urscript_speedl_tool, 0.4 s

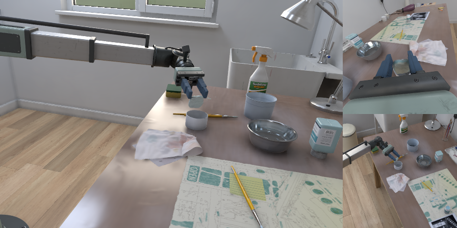R 101 256 772, 26 30 -92, -96 0 -27, 43. Camera 365, 3 40 92, 100 -7 0

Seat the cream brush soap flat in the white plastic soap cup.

speedl(in_tool([-0.060, -0.001, 0.033, 0.00, 0.00, 0.00]), a=5)
rq_move(145)
